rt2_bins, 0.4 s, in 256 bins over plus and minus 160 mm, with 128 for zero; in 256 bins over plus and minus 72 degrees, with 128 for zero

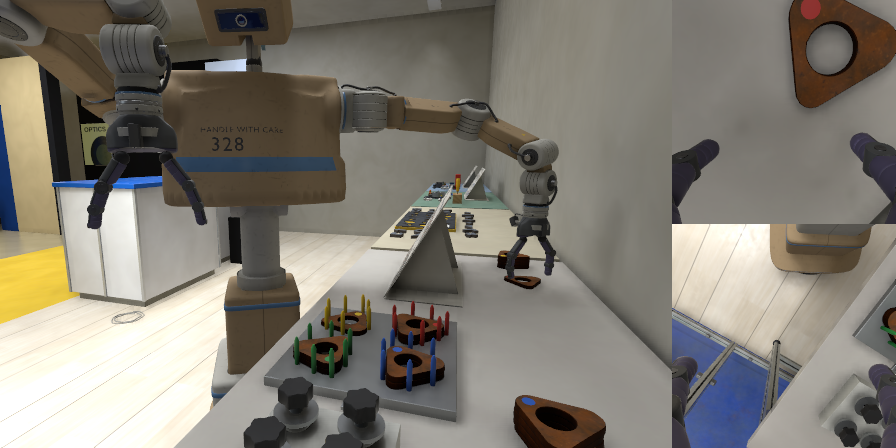R 375 -163 267, 0 0 -100, 0 100 0, 126, tips 0 -74 146, 0 74 147. L 144 694 57, 0 -1 -100, -6 100 -1, 100, tips 0 59 147, 0 -58 146. Base. Camera 984 -7 352, -96 21 -17, 21 98 0

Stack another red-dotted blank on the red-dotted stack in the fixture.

0 128 128 128 128 128 128 0 128 128 128 128 128 128 80 162 119 128 128 133 53 128 128 128 128 128 128 128 128 128
